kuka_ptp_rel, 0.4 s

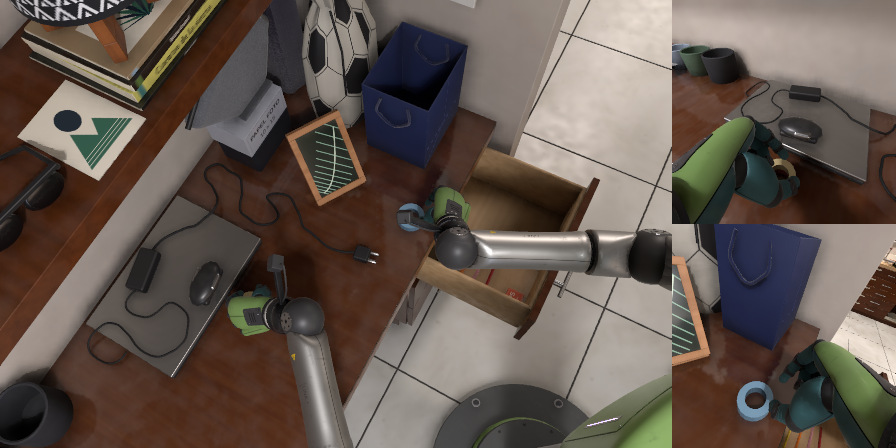R joints 37 6 -62 83 -12 -92 116, 591 -9 309, 37 17 -91, 60 -79 9, 14, tips 15 27 124, 16 68 126, 6 44 74, -10 41 66, -22 39 59. L joints 17 32 -19 92 -5 -70 109, 622 389 326, 56 -15 -81, -26 -97 0, 14, tips 15 -26 124, 15 -67 125, 7 -44 74, -10 -41 65, -22 -39 59. Camera 189 307 1447, 38 -11 -92, -49 -87 -10

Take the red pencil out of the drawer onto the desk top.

R: GRIP(69.4)
R: SET_thumb({thumb_x 0.5, thumb_y -36.2, thumb_z -1.4})
R: SET_index({index_x 0.3, index_y 34.7, index_z -1.7})
L: GRIP(13.3)
